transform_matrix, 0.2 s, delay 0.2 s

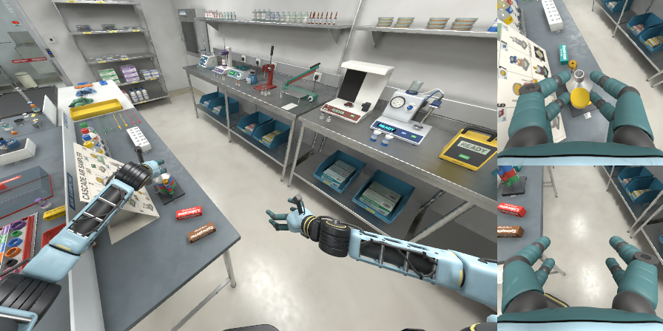R 463 -162 160, 74 34 -58, 42 -91 0, 83, tips 19 -50 131, 19 49 131, -19 49 131, -19 -49 131. L 680 338 220, 79 21 -57, 25 -97 -1, 26, tips 19 21 131, 19 -21 131, -19 -21 131, -19 22 131. Base. Camera 137 -8 698, 73 -7 -68, -10 -100 0
right matrix: 0.523 0.416 0.744 0.463 0.243 -0.909 0.338 -0.162 0.817 0.005 -0.577 0.160; gripper: 0.083; thumb: 0.019 -0.050 0.131; index: 0.019 0.049 0.131; middle: -0.019 0.049 0.131; ring: -0.019 -0.049 0.131
left matrix: 0.554 0.253 0.793 0.680 0.140 -0.967 0.211 0.338 0.821 -0.006 -0.571 0.220; gripper: 0.026; thumb: 0.019 0.021 0.131; index: 0.019 -0.021 0.131; middle: -0.019 -0.021 0.131; ring: -0.019 0.022 0.131
base: 0.000 0.000 0.000

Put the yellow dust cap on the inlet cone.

right matrix: 0.522 0.416 0.745 0.463 0.244 -0.909 0.337 -0.162 0.817 0.006 -0.576 0.160; gripper: 0.082; thumb: 0.019 -0.049 0.131
left matrix: 0.554 0.253 0.793 0.737 0.140 -0.967 0.211 0.356 0.821 -0.006 -0.571 0.203; thumb: 0.019 0.022 0.131; index: 0.019 -0.021 0.132; middle: -0.019 -0.008 0.127; ring: -0.019 0.009 0.127
